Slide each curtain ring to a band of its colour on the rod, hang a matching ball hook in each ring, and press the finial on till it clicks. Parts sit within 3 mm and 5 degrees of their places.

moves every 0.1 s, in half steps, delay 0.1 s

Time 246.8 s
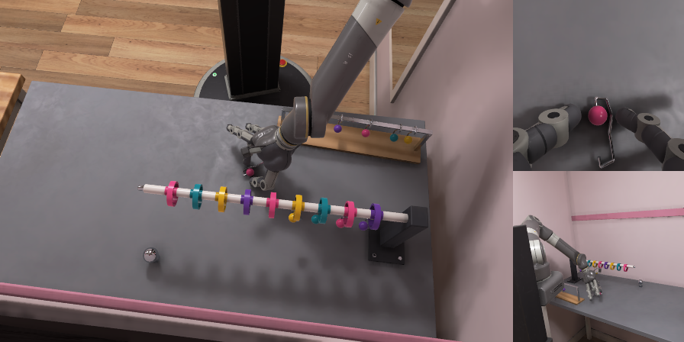C567 R494738351455589493470492595037t500469675i530625657m500529678r470625657e565607414

Rm500494500
Rt500505500m500494500
Rt500506500m500494500
Rt500506500m500494500
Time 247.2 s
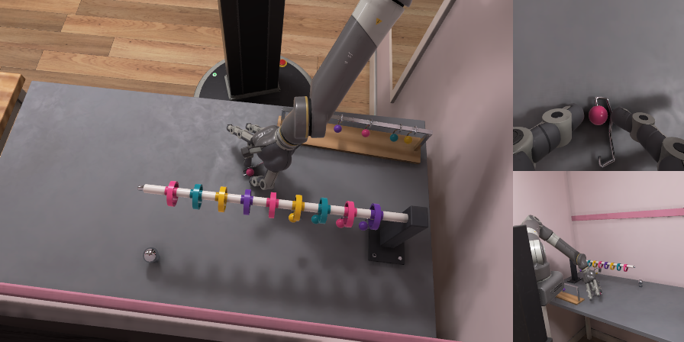C567 R494737351455589493470492595028t500472676i530625657m500523678r470625657e565607414

Rt500506500m500494500
Rt500506500m500494500
Rt500502499m500498499
Rt500504498i500498502m500492496r500497502
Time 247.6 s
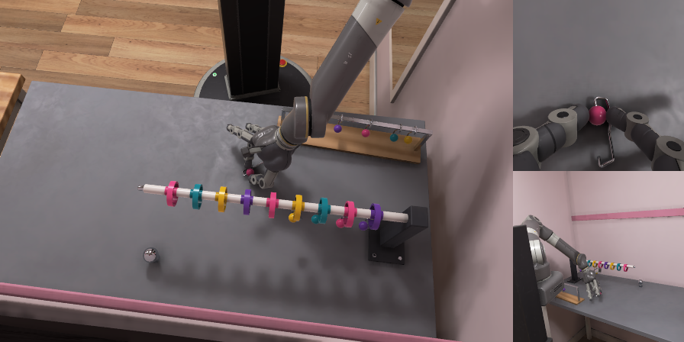C567 R494737351455589493470492595017t500478676i530625657m500518679r470625657e565607414

Rt500508496i500494505m500486493r500493506
Rt500511496i500492506m500483493r500493506
R500496500i500493506r500492506
R503476497500502497500t500507498i500492506m500489497r500492506
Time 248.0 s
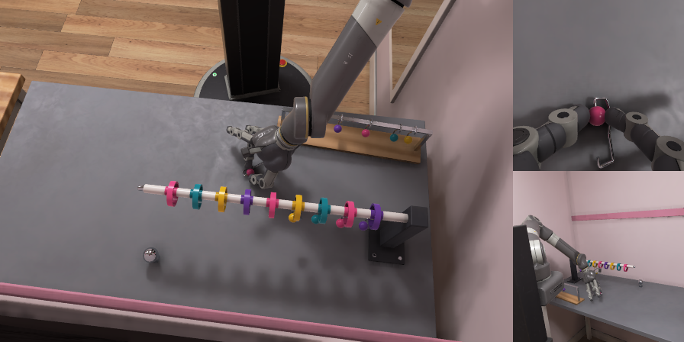C567 R494738351455589494470491595015t500479676i530619662m500517677r470619661e565607414

R507456495500504492500t500504499i500492506m500494498r500492506
R514458491496510480500i500492506r500492505
R519470488494518468500i500493505r500492505
R516478485494524462500t500505498i500496502m500492497r500493504
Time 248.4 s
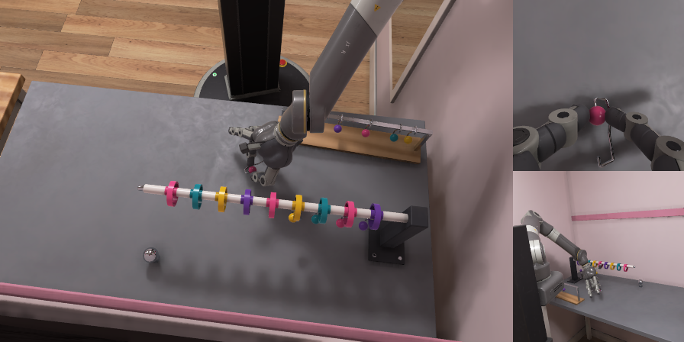C567 R496731350461592494473495596016t500478676i530611668m500517678r470610668e561598414

R512480487493526461500t500506498i500499500m500490497r500492505
R508482491491528459500t500507497i500499501m500489496r500492504
R504484493490530458500t500508497i500494503m500487495e379440476
R500486492490530458500t500509496i500495503m500486494r500496502e375450480
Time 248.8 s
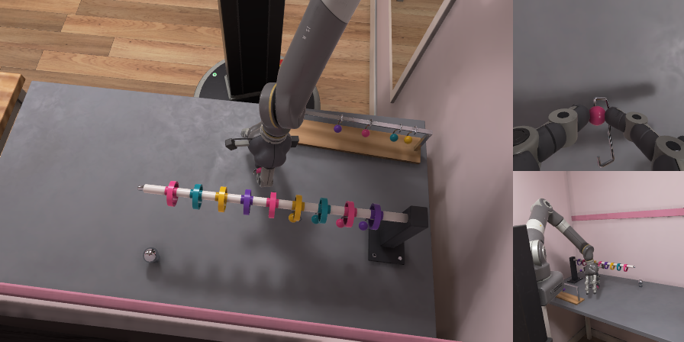C567 R500726347492599492496508600015t500478676i530607671m500517678r470599675e534580407

R500486492490530458500t500510496i500499500m500484493r500497501
R503488494490528458500i500498501
R503488494491528459500m500485494
R502488491491530459500i500496502
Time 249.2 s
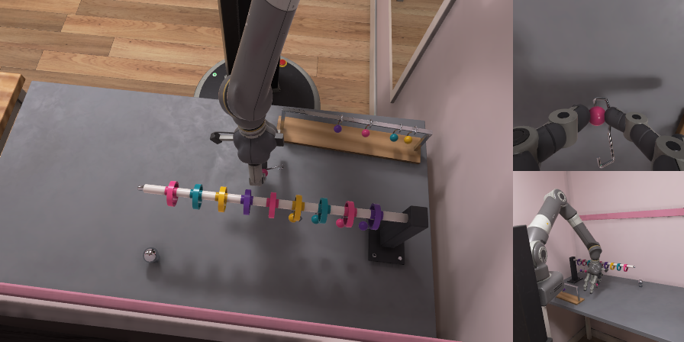C567 R501723345516597484518513597014t500479675i530603673m500516678r470595676e516574405

R504488487488532459500
R505490486487532461500
R505488483487532461500i500498501
R508488480486532462500
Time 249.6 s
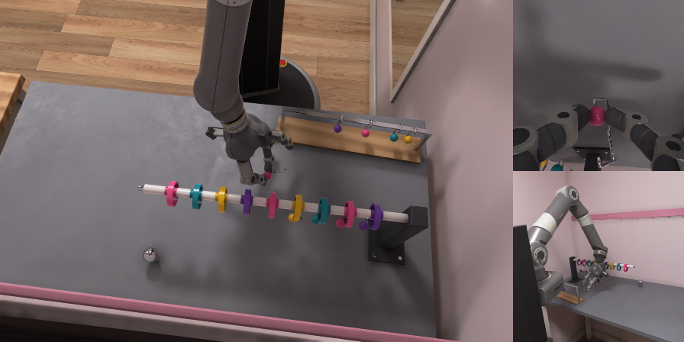C567 R502720342538588470545512589014t500479675i530599675m500516678r470595676e496572405

R509490478484532464500
R510490477484534464500
R511488473484534464500
R513488471486534465500
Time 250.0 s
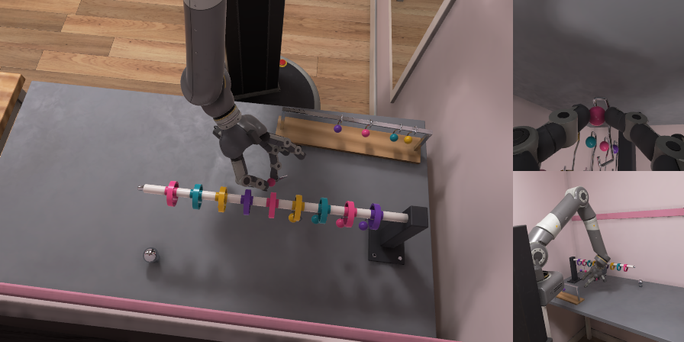C567 R504717337549571450568505573014t500479675i530598675m500516678r470595676e481575405

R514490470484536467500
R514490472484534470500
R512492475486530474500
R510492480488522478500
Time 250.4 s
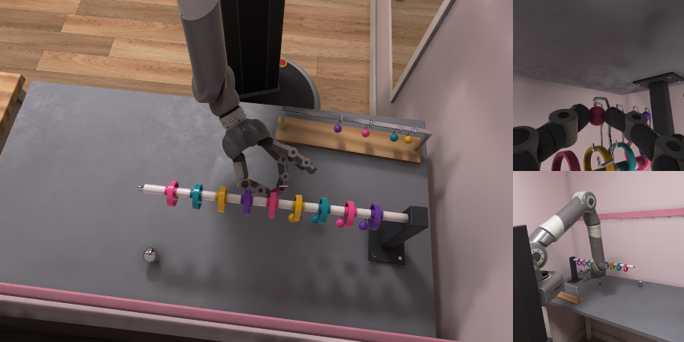C567 R507714330548552430584493553014t500479675i530598675m500516678r470595676e472582403

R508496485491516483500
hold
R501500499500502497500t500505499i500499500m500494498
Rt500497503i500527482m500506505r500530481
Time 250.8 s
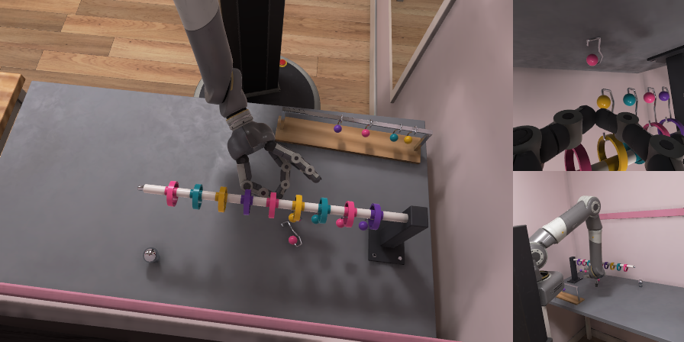C567 R509712326544542421589486543000t500486673i530598675m500505673r470595676e468587401

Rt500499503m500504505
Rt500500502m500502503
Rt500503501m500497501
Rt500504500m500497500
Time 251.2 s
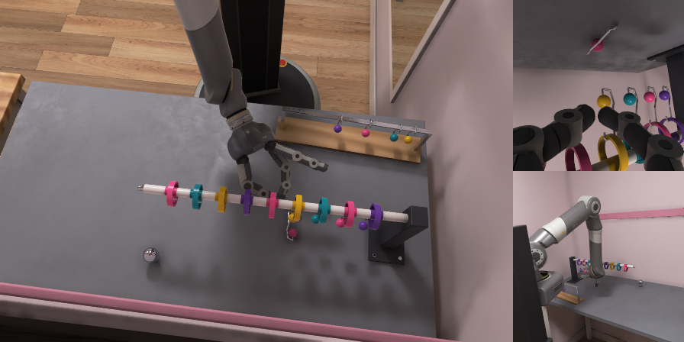C567 R509712326545542421589485542002t500484676i530622659m500509678r470623659e468587401

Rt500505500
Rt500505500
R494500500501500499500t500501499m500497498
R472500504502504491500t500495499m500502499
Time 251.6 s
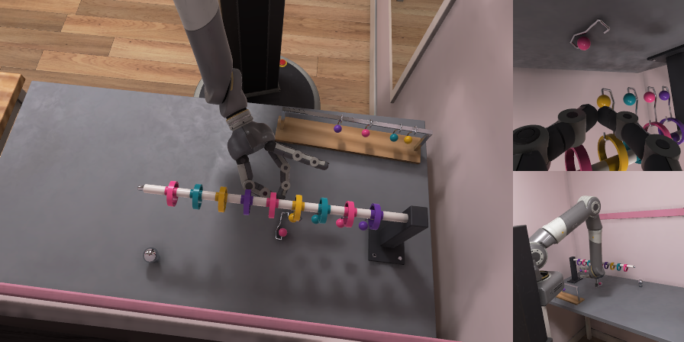C567 R509712326545542421589485543000t500488676i530624657m500508679r470624657e468587401

R442502507505508483500t500487500m500513500
R413504510509510473500t500482500m500521500
R394504512513512465500t500485500
R386506512514514464500t500490500m500511500
